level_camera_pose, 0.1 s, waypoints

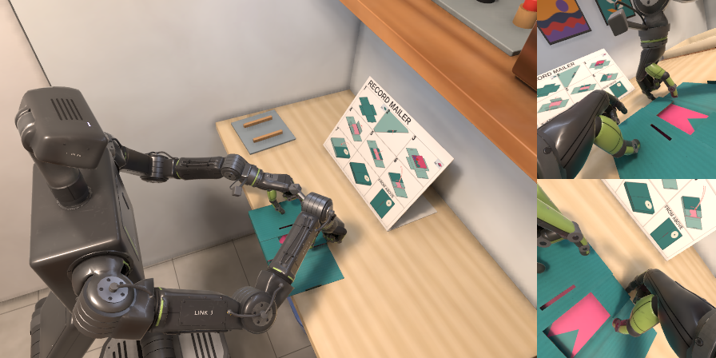R 147 1036 668, -22 96 -16, 78 27 57, 36, tips 15 11 124, 15 81 126, 6 43 74, -10 40 67, -21 39 60. L 67 1013 776, 46 85 -27, -88 47 0, 37, tips 15 -11 124, 15 -82 125, 6 -43 74, -10 -40 66, -21 -39 59. Base. Camera 1062, -1 75 66, 100 1 0
R537759417478596484578527557036t500500500i500500500m500500500r500500500l500500500 L517753444546585473412547500037t500500500i500500500m500500500r500500500l500500500 B500500500

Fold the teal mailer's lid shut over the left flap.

R538758417477596485581527553036t500500501i500498500r500500499 L517754444546585473412547500038t499500500r500499499 B501500500
